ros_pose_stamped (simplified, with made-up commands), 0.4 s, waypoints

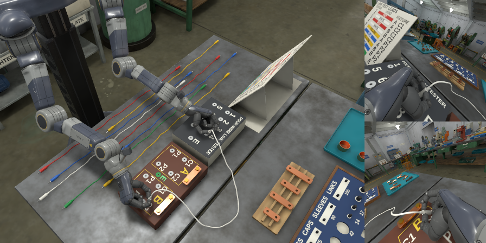R 778 -259 73, 69 42 -59, 52 -86 0, 0, tips 16 35 107, 26 54 107, 6 45 63, -10 43 55, -22 42 50. L 763 90 102, 75 -41 -52, -48 -88 0, 0, tips 18 -36 106, 19 -57 107, 6 -45 63, -10 -44 55, -22 -42 51. Base. Camera 1149 -499 1058, -42 46 -78, 74 67 -1
right_pose: {position: {x: 0.7776, y: -0.2586, z: 0.0734}, orientation: {x: -0.858, y: -0.240, z: -0.438, w: 0.120}}
right_gripper: {position: 0.0000}
right_thumb: {thumb_x: 0.0157, thumb_y: 0.0355, thumb_z: 0.1066}
right_index: {index_x: 0.0263, index_y: 0.0535, index_z: 0.1072}
right_middle: {middle_x: 0.0064, middle_y: 0.0453, middle_z: 0.0626}
right_ring: {ring_x: -0.0104, ring_y: 0.0433, ring_z: 0.0554}
right_little: {little_x: -0.0221, little_y: 0.0419, little_z: 0.0504}
left_pose: {position: {x: 0.7630, y: 0.0898, z: 0.1018}, orientation: {x: 0.843, y: -0.217, z: 0.477, w: 0.120}}
left_gripper: {position: 0.0002}
left_thumb: {thumb_x: 0.0183, thumb_y: -0.0357, thumb_z: 0.1060}
left_index: {index_x: 0.0189, index_y: -0.0570, index_z: 0.1070}
left_middle: {middle_x: 0.0065, middle_y: -0.0447, middle_z: 0.0627}
left_ring: {ring_x: -0.0103, ring_y: -0.0436, ring_z: 0.0554}
left_little: {little_x: -0.0219, little_y: -0.0416, little_z: 0.0506}
base: {forward: 0.0000, left: 0.0000, turn_left: 0.000}

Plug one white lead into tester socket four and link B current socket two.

right_pose: {position: {x: 0.7703, y: -0.2625, z: 0.0694}, orientation: {x: -0.858, y: -0.240, z: -0.438, w: 0.120}}
right_thumb: {thumb_x: 0.0197, thumb_y: 0.0445, thumb_z: 0.1025}
right_index: {index_x: 0.0205, index_y: 0.0459, index_z: 0.1003}
right_middle: {middle_x: 0.0064, middle_y: 0.0453, middle_z: 0.0627}
right_ring: {ring_x: -0.0102, ring_y: 0.0434, ring_z: 0.0555}
right_little: {little_x: -0.0216, little_y: 0.0419, little_z: 0.0505}
left_pose: {position: {x: 0.7575, y: 0.0930, z: 0.0958}, orientation: {x: 0.843, y: -0.217, z: 0.477, w: 0.120}}
left_gripper: {position: 0.0000}
left_thumb: {thumb_x: 0.0186, thumb_y: -0.0447, thumb_z: 0.1025}
left_index: {index_x: 0.0210, index_y: -0.0460, index_z: 0.1004}
left_middle: {middle_x: 0.0065, middle_y: -0.0447, middle_z: 0.0628}
left_ring: {ring_x: -0.0100, ring_y: -0.0435, ring_z: 0.0556}
left_little: {little_x: -0.0215, little_y: -0.0416, little_z: 0.0508}
base: {forward: 0.0006, left: -0.0007, turn_left: 0.000}
